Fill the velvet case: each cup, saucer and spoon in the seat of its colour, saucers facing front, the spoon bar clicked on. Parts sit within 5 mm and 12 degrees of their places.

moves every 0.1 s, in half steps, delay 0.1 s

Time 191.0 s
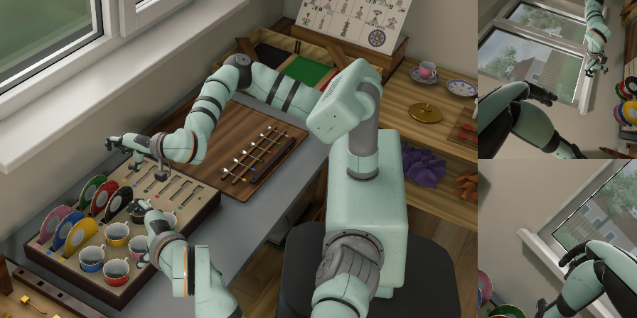C540 R445740534450585517421447530035t513507594i513572596m505537562e515704584 L469702437446577534518550416081t513510603i518411604m503410605e539728371

R525542562495446477500t501511498i501490497
R524542561498444478500t501511499i501490499e572512592
R524542561500444477500i501495500e571504576
R526542559502444477500i501495500e560500554
R528540560505444478500t499496500i500497499
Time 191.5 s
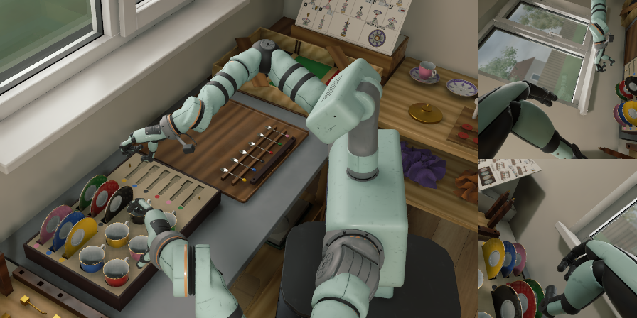C540 R451753550467594495407466485014t514522590i514559592m505537562e533708612 L469702437446577534518551416081t513510603i518411604m503410605e539728371

R530540559505446478500i500498500
R531538556508446479500t501500500i500499500
R531538554510446482500t501503500
R535538551511446484500t501503500i500499500
R541538550513446483500t500505498i501494498m500500499
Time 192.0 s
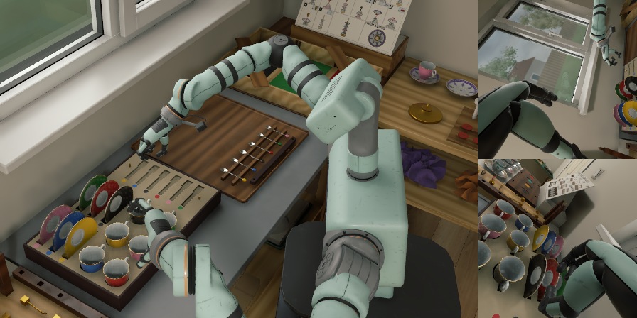C540 R460766565489599493422487439013t514521591i514556592m505537562e543708620 L469702437446577534518550416081t513510603i518411604m503410605e539728371

R550542553512450485500t500501500i499500500m499500500
R561548559512460490500i500501500m499500500
R573552563507476493500m500500501
R582554567
R586556569
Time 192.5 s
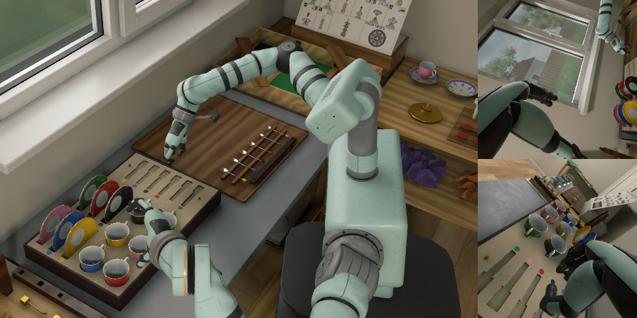C540 R476779582499600500447500415011t514523591i515556591m505537562e551716626 L469702437446577534518550416081t513510603i518411604m503410605e539728371

R585556567
R584556565
R584554565
R578552560
R570548551
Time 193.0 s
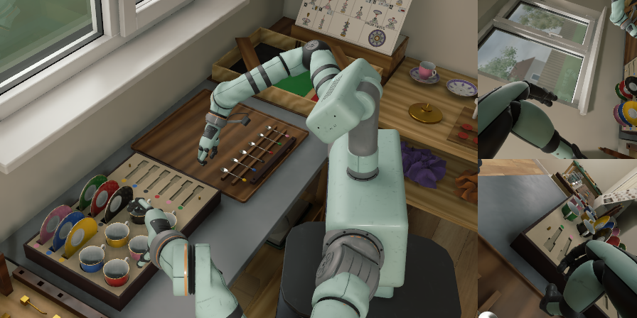C540 R498795601500600500447500415012t514523591i515556591m505537563e571717632 L469702437446577534518550416081t513510603i518411604m503410605e539728371

R552536538
R532526525
R515512512
R507502503
hold
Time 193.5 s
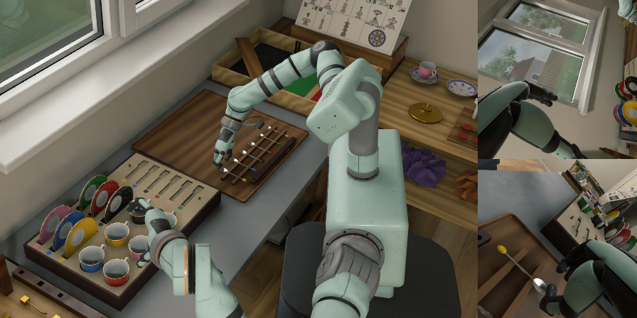C540 R508803608500600500447500415012t514522591i515556591m505537563e577717633 L469702437446577534518550416081t513510603i518411604m503410605e539728371

hold
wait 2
R499498498
R498498497
hold
hold
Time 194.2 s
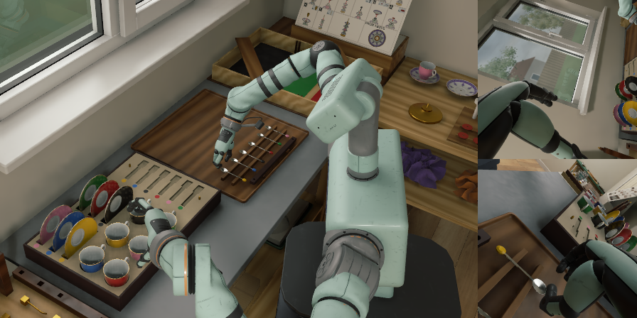C540 R508803608500600500447500415012t514522591i515556591m505537563e577717633 L469702437446577534518550416081t513510603i518411604m503410605e539728371

hold
R504508502e490502499
R505520504
R507522503
R506522501
R503518501
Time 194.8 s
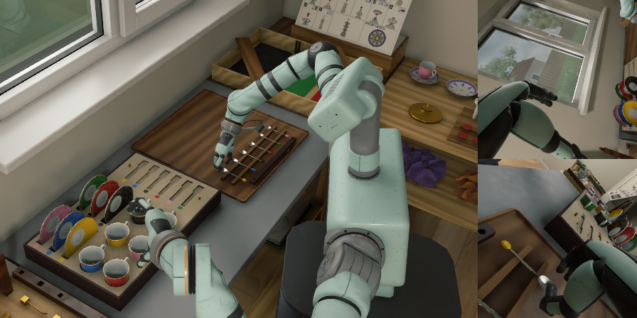C540 R508807608500600500447500415012t514522591i515556591m505537563e576719633 L469702437446577534518550416081t513510603i518411604m503410605e539728371

R500514500
R502506499
hold
hold
hold
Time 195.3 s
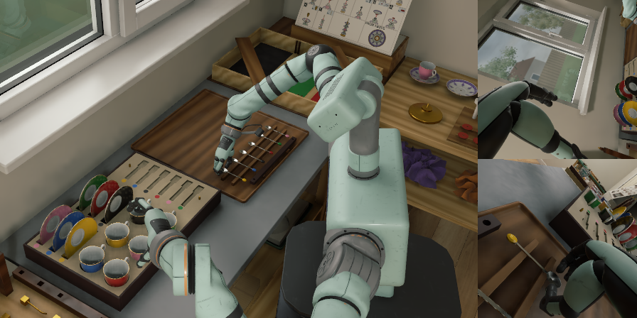C540 R509811608500600500447500415012t514522591i515556591m505537563e575721633 L469702437446577534518550416081t513510603i518411604m503410605e539728371

Rt500505500i500495500
hold
hold
Ri500495500
Rt500499500
Rt500498499i500499499m500500499
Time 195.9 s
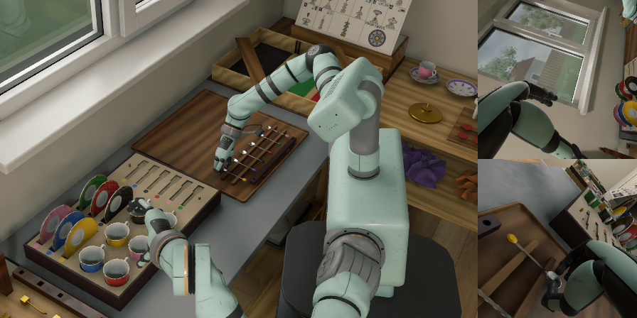C540 R509811609500600500447500415005t514527591i515552592m505537563e575721633 L469702437446577534518550416081t513510603i518411604m503410605e539728371

Rt500500499m500500498
Rt500503499i500498499m500500497
Rt500502500
Rm500500497
Rt501502499
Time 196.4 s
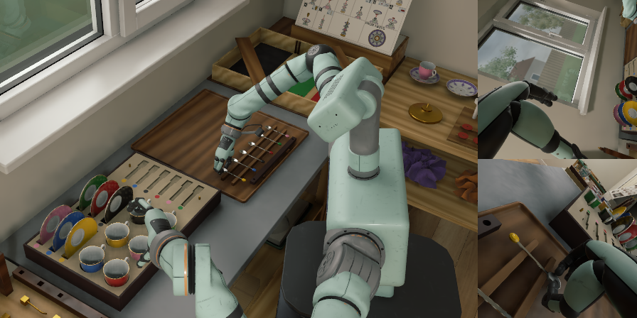C540 R509811609500600500447500415005t514526590i515550591m505537560e575721633 L469702437446577534518550416081t513510603i518411604m503410605e539728371

Rm500500498
hold
R502490499t501504498i501496498m500500499
R502474499t500506497i501494497m500500498
R499452498500504500500m500500497
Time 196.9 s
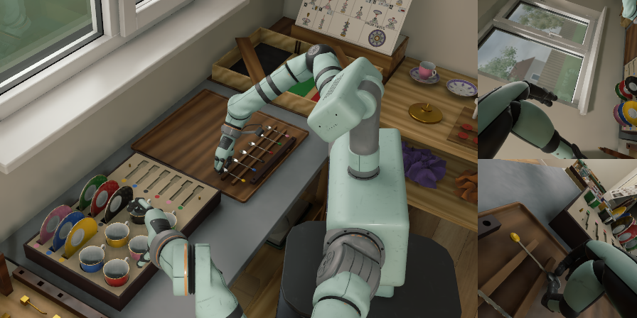C540 R509810609500600500447500415005t515526590i515550591m505537558e575720633 L469702437446577534518550416081t513510603i518411604m503410605e539728371

R495432496500510500500t500507497i501494497
R485426488500522500500m500500498
R470434479500536500500m500501498
R452452473500546500500
R438472473500554500500
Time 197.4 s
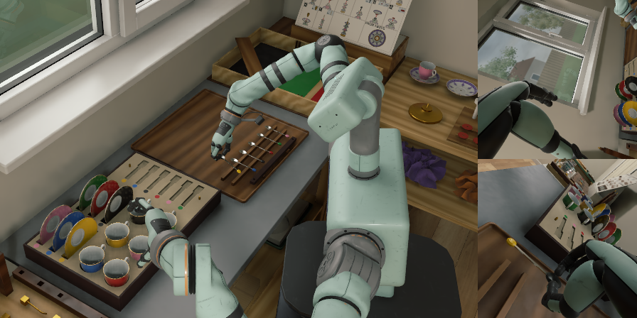C540 R505794606500600501434501425004t515526590i515550591m505537554e580712633 L469702437446577534518550416081t513510603i518411604m503410605e539728371

R427486475498556501500
R421490483499556503500
R420492493501558502500
R419492499501558502500
R419492503501558502500e432520486
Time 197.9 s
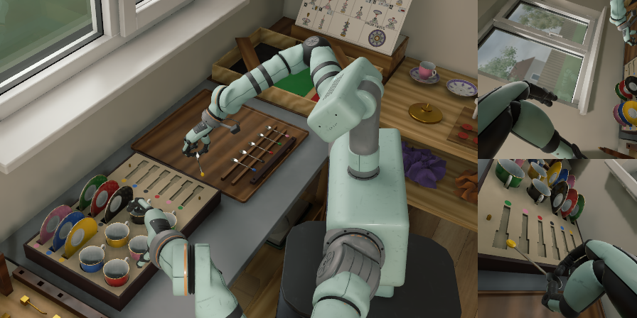C540 R485790601501600500405501469005t515527590i515550591m505538553e568714631 L469702437446577534518550416081t513510603i518411604m503410605e539728371

R419492506502558503500e429522481
R418496509502558503500e426526476
R418496509501558502500e420522467
R420504508501554502500
R423510508503544501500
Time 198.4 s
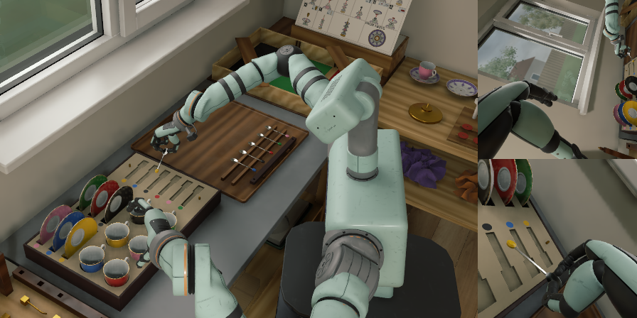C540 R462789602500600499402501522004t515527590i515549591m505538553e549720625 L469702437446577534518550416081t513510603i518411604m503410605e539728371

R436518507503530501500
R461526506503516501500
R483522503
R498510501
hold
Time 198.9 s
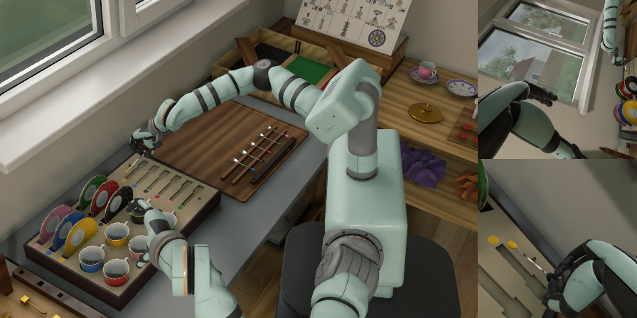C540 R447794603500600500411500545004t515527590i515549591m505538553e535726617 L469702437446577534518550416081t513510603i518411604m503410605e539728371

hold
hold
hold
R504506500500498500500
R506514498498494501500
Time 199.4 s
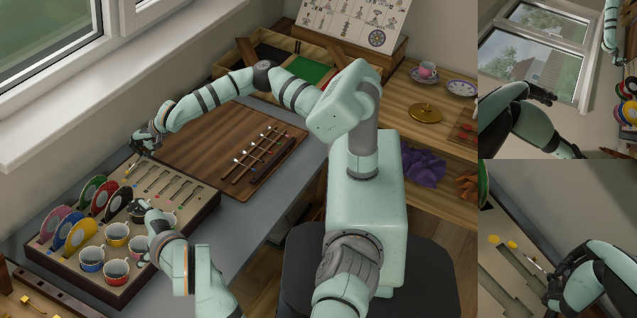C540 R447795603500600501411500545004t515527590i515549591m505538553e535727616 L469702437446577534518550416081t513510603i518411604m503410605e539728371

R503516498
R502516499500498500500
R503516501
R503516501
R502514499
